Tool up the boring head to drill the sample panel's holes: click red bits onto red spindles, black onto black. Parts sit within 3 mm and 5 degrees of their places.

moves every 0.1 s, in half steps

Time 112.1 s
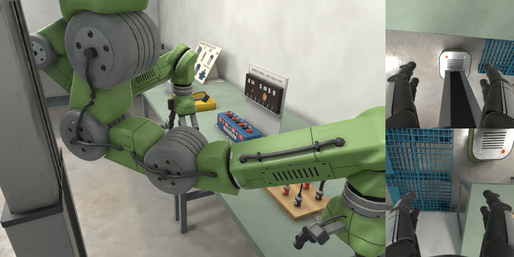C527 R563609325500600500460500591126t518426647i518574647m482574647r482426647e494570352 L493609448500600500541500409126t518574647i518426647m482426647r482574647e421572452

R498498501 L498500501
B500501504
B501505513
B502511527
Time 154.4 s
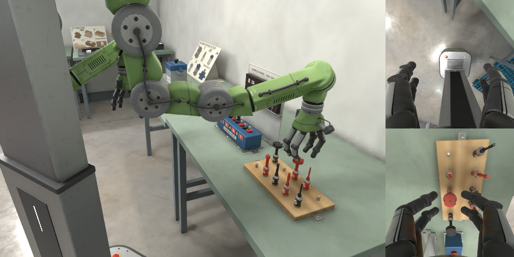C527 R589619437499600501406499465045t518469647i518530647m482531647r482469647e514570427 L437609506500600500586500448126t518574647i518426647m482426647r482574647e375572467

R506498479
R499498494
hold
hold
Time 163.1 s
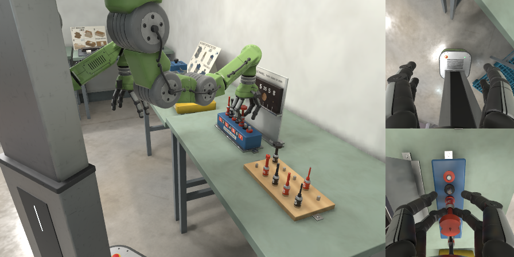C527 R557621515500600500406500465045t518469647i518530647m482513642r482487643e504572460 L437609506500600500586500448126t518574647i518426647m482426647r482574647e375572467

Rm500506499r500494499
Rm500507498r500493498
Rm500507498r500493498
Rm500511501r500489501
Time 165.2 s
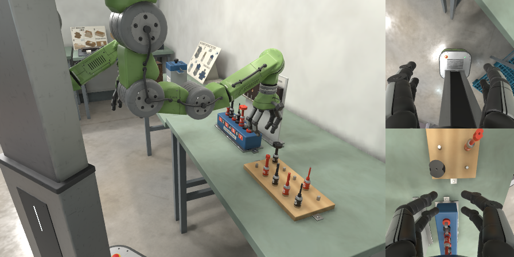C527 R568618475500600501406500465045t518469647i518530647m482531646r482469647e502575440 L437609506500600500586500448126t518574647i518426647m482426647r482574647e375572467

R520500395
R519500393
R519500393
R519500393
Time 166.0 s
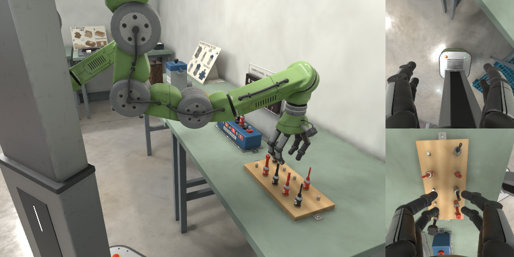C527 R576618430500600501406500465045t518469647i518530647m482531646r482469647e501574424 L437609506500600500586500448126t518574647i518426647m482426647r482574647e375572467

R520498395
R519500397
R517498407
R512498425
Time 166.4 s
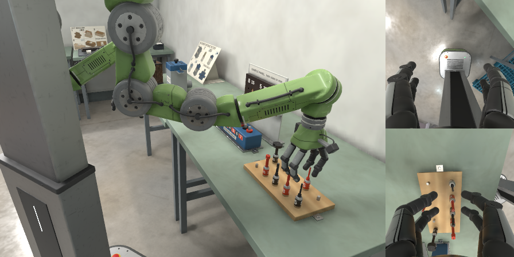C527 R580619409499600501406500465045t518469647i518530647m482531646r482469647e505572418 L437609505500600500586500448126t518574647i518426647m482426647r482574647e375572467

R509498445
R506498462
R501498479
hold
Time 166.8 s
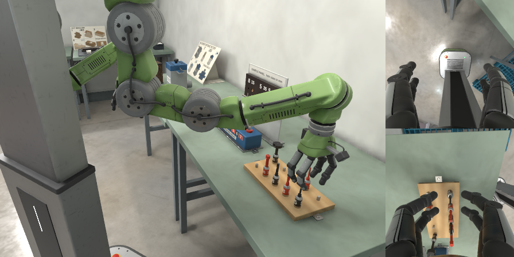C527 R581619402500600500406500465045t518469647i518530647m482531646r482469647e507571414 L437609506500600500586500448126t518574647i518426647m482426647r482574647e375572467

hold
hold
R498514501
R497530499
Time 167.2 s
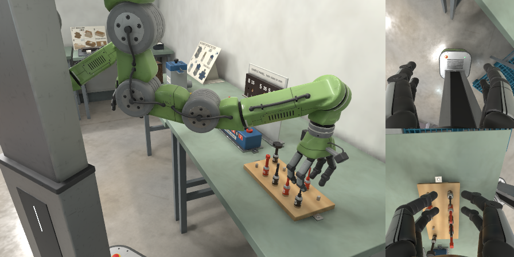C527 R581621402500600500406500465045t518469647i518530647m482531646r482469647e507572414 L437609506500600500586500448126t518574647i518426647m482426647r482574647e375572467

R497544499e494516501 Le500502500
R497552499
R496554502
R498544501
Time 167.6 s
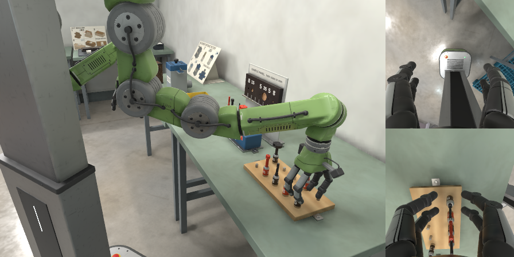C527 R581632402499600500406499465045t518469647i518530647m482531646r482469647e506576415 L437609506500600500586500448126t518574647i518426647m482426647r482574647e375572467

R497532499
R497522499
hold
R498502501
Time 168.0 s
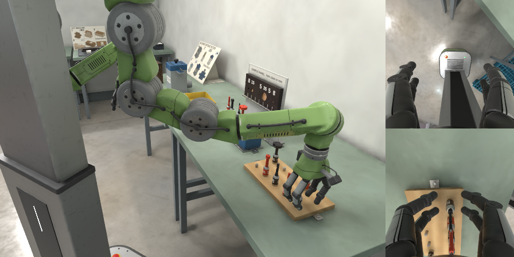C527 R581636402500600500406500465045t518469647i518530647m482531646r482469647e505578415 L437609506500600500586500448126t518574647i518426647m482426647r482574647e375572467

hold
hold
Rm500492500r500510500
Rm500490500r500512499
Rm500484496r500516496
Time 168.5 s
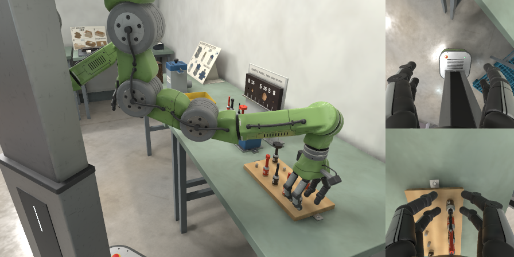C527 R581636402500600500406500465045t518469647i518530647m482526646r482476647e505579415 L437609506500600500586500448126t518574647i518426647m482426647r482574647e375572467

Rm500485495r500515495
R497498499m500485494r500515494
Rm500486494r500514494
Rm500486493r500514493
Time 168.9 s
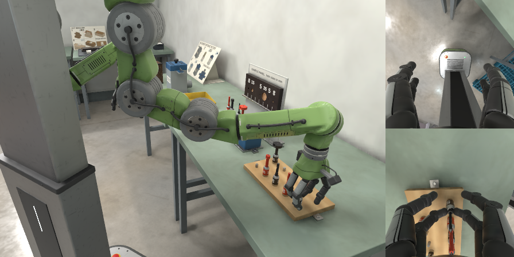C527 R581636402500600500406500465045t518469647i518530647m482514642r482488642e505579415 L437609506500600500586500448126t518574647i518426647m482426647r482574647e375572467

Rm500486493r500514493
hold
hold
R497482499
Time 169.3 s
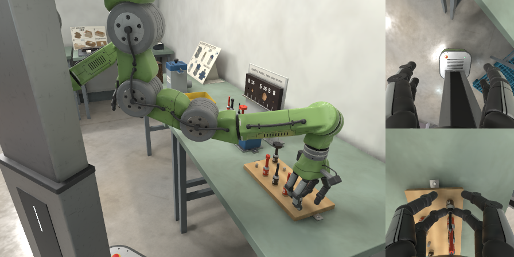C527 R581636402500600500406500465045t518469647i518530647m482513642r482488642e505579415 L437609506500600500586500448126t518574647i518426647m482426647r482574647e375572467

R497462499
R498438501
R496422502
R495406512
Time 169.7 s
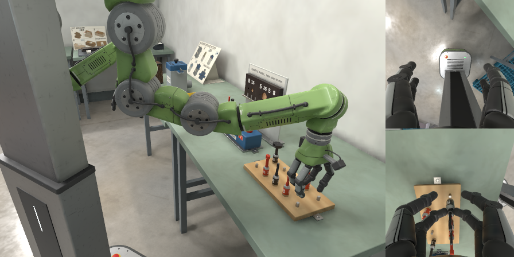C527 R581623402500600500406500465045t518469647i518530647m482513642r482488642e506574415 L437609506500600500586500448126t518574647i518426647m482426647r482574647e375572467

R492402529
R486426562
R480460592
R475486608
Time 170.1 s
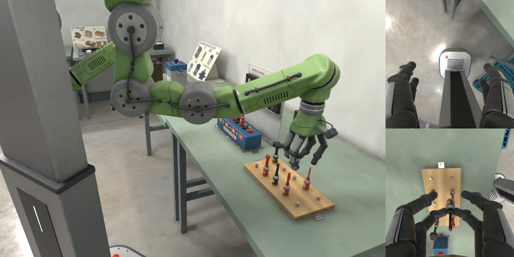C527 R578610417500600500406500465045t518469647i518530647m482513642r482488642e504568419 L437609505500600500586500448126t518574647i518426647m482426647r482574647e375572467

R474496611
R475498612
R474500611
R474500611
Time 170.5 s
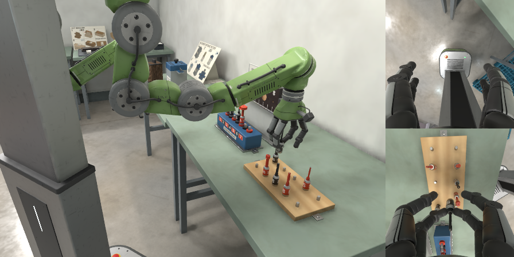C527 R573610441500600499406500465045t518469647i518530647m482513642r482488642e501569426 L437609506500600500586500448126t518574647i518426647m482426647r482574647e375572467

R474500611
R474498611
R473500609
R476498610502500499500
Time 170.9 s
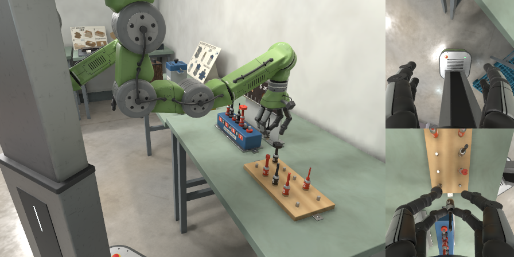C527 R569611464500600499406500465045t518469647i518530647m482513642r482488642e501570434 L437609506500600500586500448126t518574647i518426647m482426647r482574647e375572467

R474500611
R473500609
R475500608
R477500607
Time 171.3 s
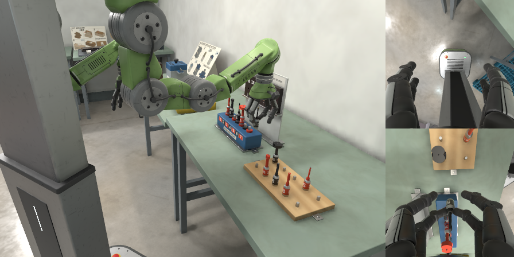C527 R564611488500600499406500465045t518469647i518530647m482513642r482488642e503571445 L437609506500600500586500448126t518574647i518426647m482426647r482574647e375572467

R476502601
R475506586
R479510566
R483512544
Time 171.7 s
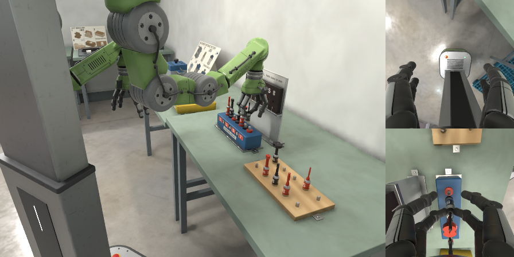C527 R560613505500600499406500465045t518469647i518530647m482513642r482488642e505571455 L437609506500600500586500448126t518574647i518426647m482426647r482574647e375572467

R488510526
R493504512
hold
hold
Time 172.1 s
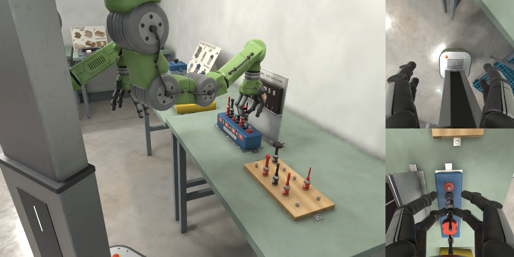C527 R559614508500600500406500465045t518469647i518530647m482513642r482488642e505571456 L437609506500600500586500448126t518574647i518426647m482426647r482574647e375572467

hold
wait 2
R498498496
hold
hold
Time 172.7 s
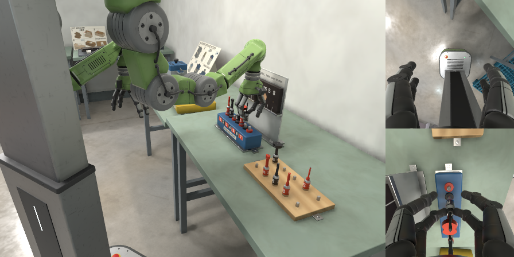C527 R559615507500600500406500465045t518469647i518530647m482513642r482488642e505572456 L437609506500600500586500448126t518574647i518426647m482426647r482574647e375572467

R499498498
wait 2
R500504500
R500510500
R500512500
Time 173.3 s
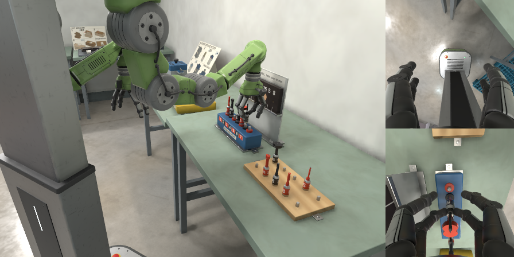C527 R559616508500600500406500465045t518469647i518530647m482513642r482488642e505572456 L437609506500600500586500448126t518574647i518426647m482426647r482574647e375572467

R500512500
R499514498
R497514499
R497508499
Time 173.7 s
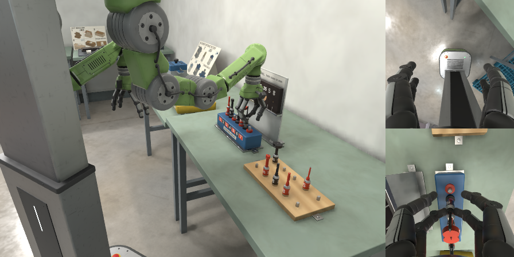C527 R560619508500600500406500465045t518469647i518530647m482513642r482488642e505574456 L437609506500600500586500448126t518574647i518426647m482426647r482574647e375572467

hold
hold
R499512498
R498520496
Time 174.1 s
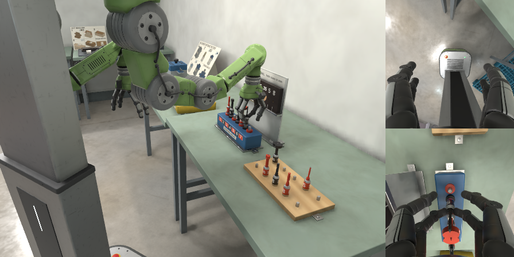C527 R560619508500600500406500465045t518469647i518530647m482513642r482488642e505574456 L437609506500600500586500448126t518574647i518426647m482426647r482574647e375572467

R498524496
R496528497
R496532497
R498534496
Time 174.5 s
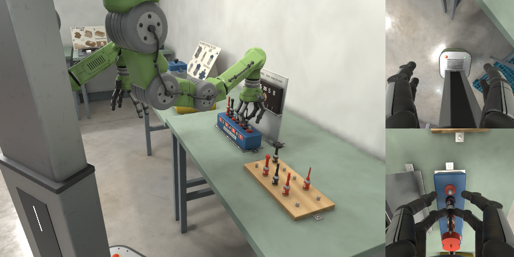C527 R560622508501600501406501465045t518469647i518530647m482514641r482489641e505576456 L436609505500600500586500448126t518574647i518426647m482426647r482574647e375572467

R498530496
hold
R496516497
R496504497
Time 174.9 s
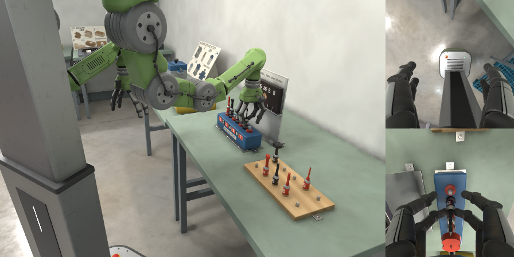C527 R560622508501600502406501465045t518469647i518530647m482514641r482488641e505576456 L436609505500600500586500448126t518574647i518426647m482426647r482574647e375572467

R498496496
R498488496
R496488497
hold
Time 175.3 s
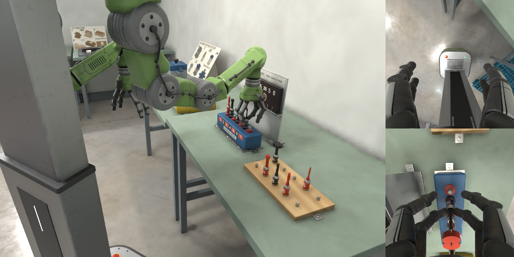C527 R560621508500600500406500465045t518469647i518530647m482514642r482488642e505575456 L437610506500600500586500448126t518574647i518426647m482426647r482574647e375572467

Rr500514493
hold
Rm500506499r500495499
Rm500507498r500493498
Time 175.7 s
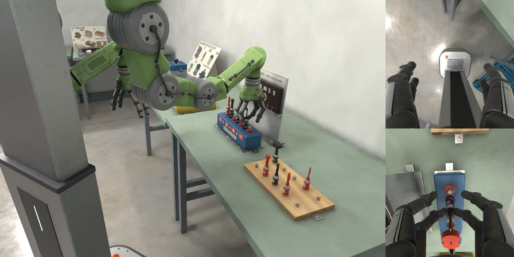C527 R560620508500600500406500465045t518469647i518530647m482514641r482488641e505575456 L437609506500600500586500448126t518574647i518426647m482426647r482574647e375572467

hold
Rm500511501r500489501
Rm500513504r500485504
R499500498m500508503r500490503
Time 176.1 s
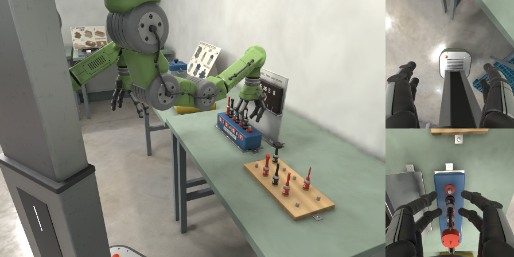C527 R560620508500600500406500465045t518469647i518530647m482525642r482477642e505575456 L437609506500600500586500448126t518574647i518426647m482426647r482574647e375572467

Rm500504503r500494503
Rm500502503r500497503
hold
Rm500502502
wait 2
R505496482
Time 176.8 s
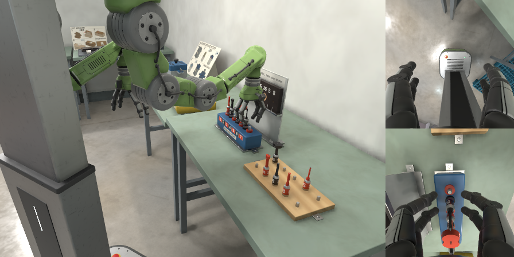C527 R560620508500600500406500465045t518469647i518530647m482532647r482469647e505575456 L437609506500600500586500448126t518574647i518426647m482426647r482574647e375572467

R513492463
R519490442
R522488427
R525490410
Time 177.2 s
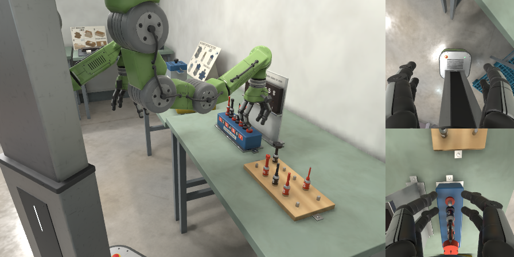C527 R564619497500600500406500465045t518469647i518530647m482532647r482469647e505575450 L437609506500600500586500448126t518574647i518426647m482426647r482574647e375572467

R526492398
R522496394
R519498393
R516500392
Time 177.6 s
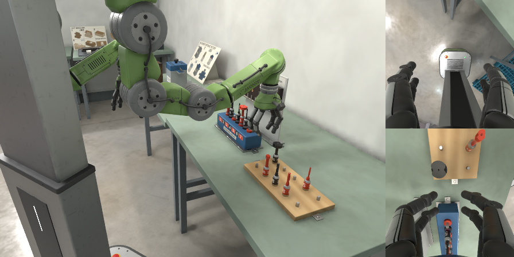C527 R568618475500600501406501465045t518469647i518530647m482532647r482469647e503576439 L437609506500600500586500448126t518574647i518426647m482426647r482574647e375572467

R514500391
R514500391
R514500391
R514500391
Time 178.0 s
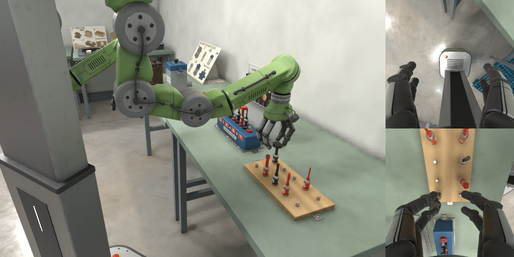C527 R572618452500600501406501465045t518469647i518530647m482532647r482469647e500576430 L437609506500600500586500448126t518574647i518426647m482426647r482574647e375572467

R514502391
R515500393
R515500393
R512498405
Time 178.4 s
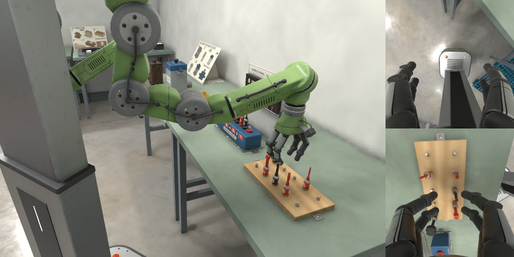C527 R575618429500600501406500465045t518469647i518530647m482532647r482469647e500576423 L437609506500600500586500448126t518574647i518426647m482426647r482574647e375572467

R511498421
R508500443
R505500460
R500498478
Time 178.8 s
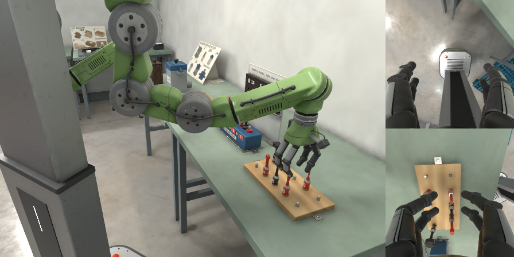C527 R577619415500600501406500465045t518469647i518530647m482532647r482469647e502575419 L437609505500600500586500448126t518574647i518426647m482426647r482574647e375572467

hold
hold
hold
hold
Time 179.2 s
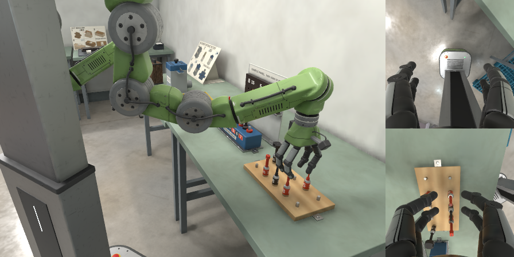C527 R577619415500600500406500465045t518469647i518530647m482532647r482469647e502575419 L437609506500600500586500448126t518574647i518426647m482426647r482574647e375572467

hold
R496498502
hold
hold
hold
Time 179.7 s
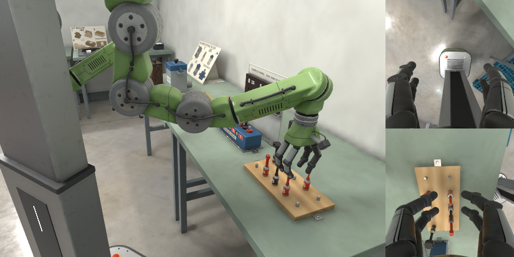C527 R577618415500600500406500465045t518469647i518530647m482532647r482469647e502575419 L437609506500600500586500448126t518574647i518426647m482426647r482574647e375572467

R497514499
R497530499
R496544500
R496552500e489520501 Le500502500
